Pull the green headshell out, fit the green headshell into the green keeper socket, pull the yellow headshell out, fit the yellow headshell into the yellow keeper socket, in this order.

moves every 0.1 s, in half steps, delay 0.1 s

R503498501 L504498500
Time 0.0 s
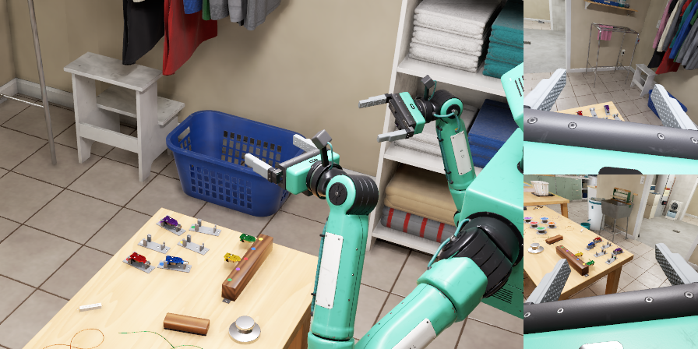C533 R580753712406507467466470589110e668835727 L516705594436507577577499564110e547783508

L503504505499500498500
L502512514496498495491
L502526532491494491500
L503544549489492485493
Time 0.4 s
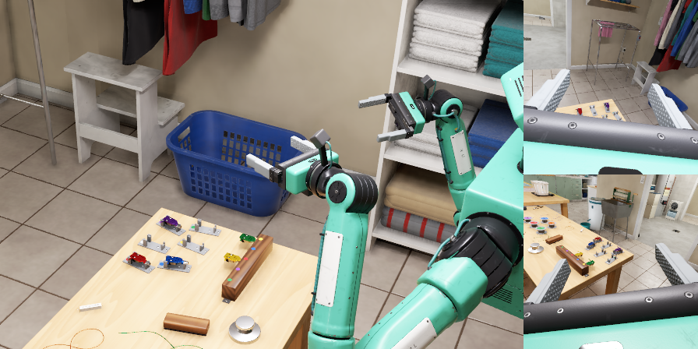C533 R580753712406507467466470589110e668835727 L516707596436510576576498565101e547782508

L505558562485492483500
L503566567484492481500e495434485
L500572571485492478493e463470530
L500576575485492478500e438504575
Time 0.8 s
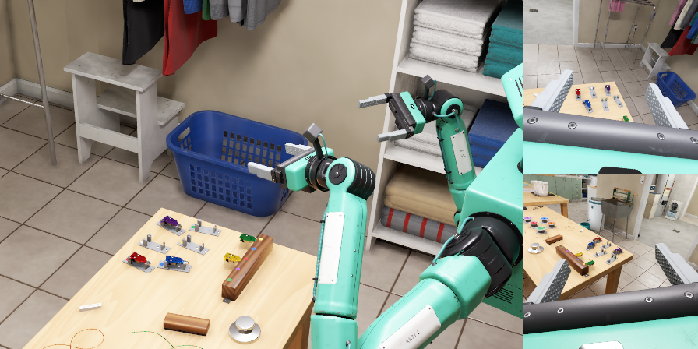C533 R581753712406507467466470589110e668835727 L516721610433527569571495570087e547769503

L501580579484492479493
L503580578482490480500
L504578575484490479493
L503580573484490479500
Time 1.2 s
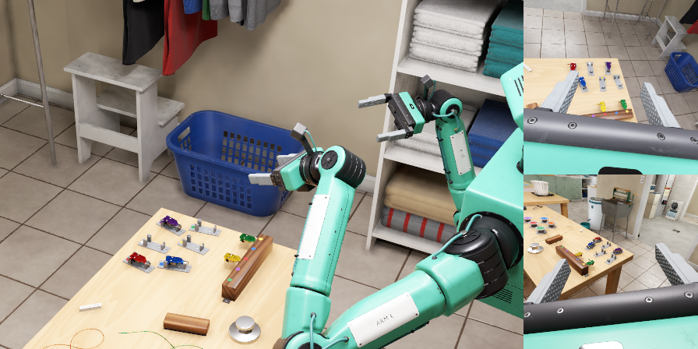C533 R580753712406507467466470589110e668835727 L515739627435546560565493576073e534771522

L502584572484490479493
L502584570484492479500
L501584568484492479493
L500584566484490479500e484506565
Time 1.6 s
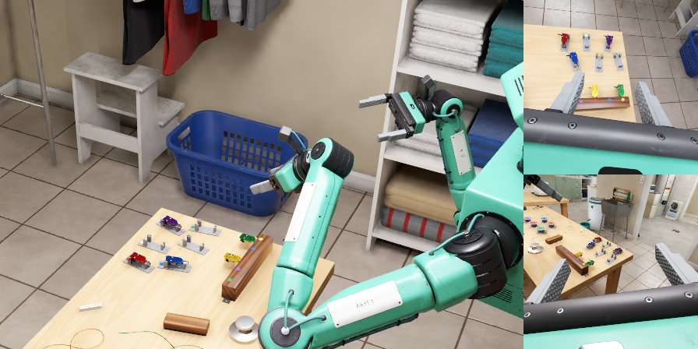C533 R580753712406507467466470589110e668835727 L515755641439561551559493580066e526777542

L501586564484490479493e487498557
L499588560484490479500e489496552
L500592557484490479493e493504556
L498594552484490479500e499522555
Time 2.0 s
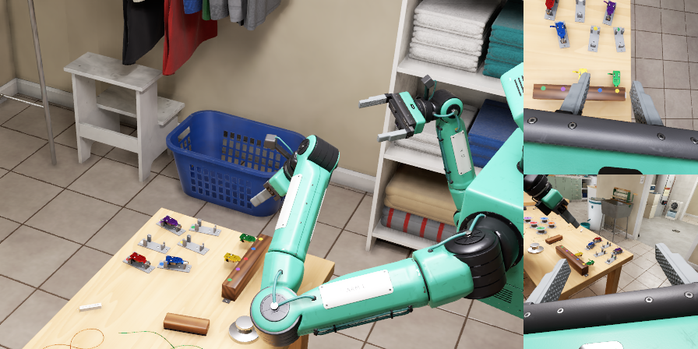C533 R581753712406507467466470589110e668835727 L514775655447576537552494585052e523778556

L497592546485492478495e506530555
L497588537485492478500
L498580525484490479500
L498566514485492483500e499500527
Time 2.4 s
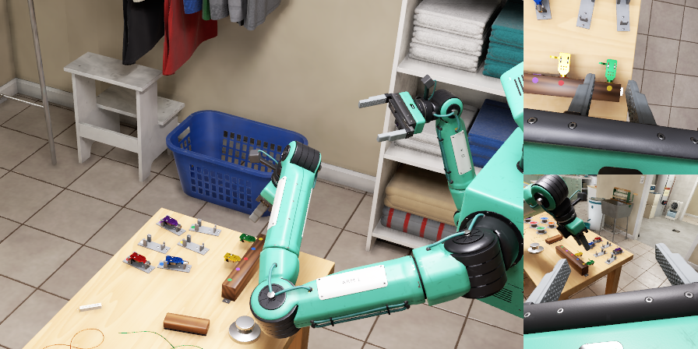C533 R580753712406507467466470589110e668835727 L513796666459588524545497589040e524783568

L499548507490494487500e495488509
L498528501494496492500
L499516498497498495497
L502506499499498498497
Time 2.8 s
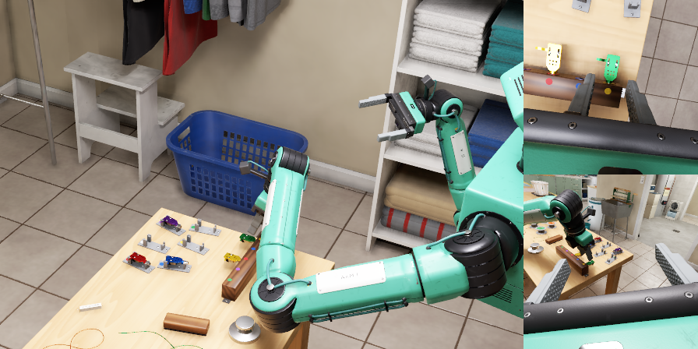C533 R581753712406507467466470589110e668835727 L512808668468594514540500592040e524783572

hold
hold
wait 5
L501496497
hold
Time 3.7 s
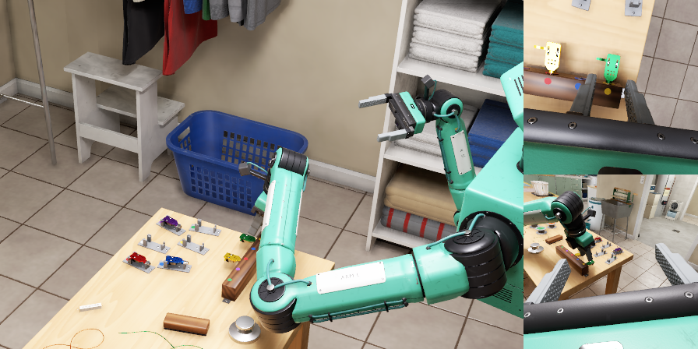C533 R581753712406507467466470589110e668835727 L512808668468594513539500592037e524783572

hold
hold
L500510500502502499500
L496522502
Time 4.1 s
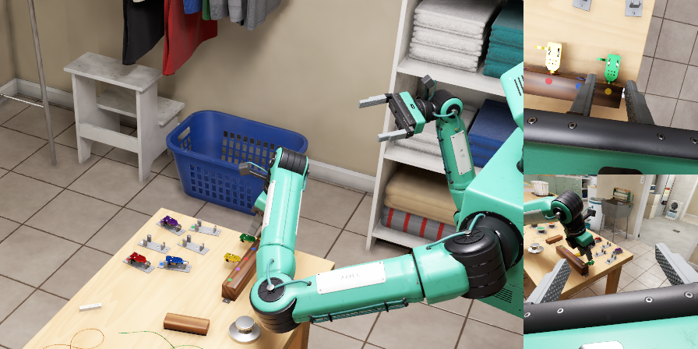C533 R581753712406507467466470589110e668835727 L512808668468594513539500592037e524783572

L491534504
L487538506
L489536505
L493528503
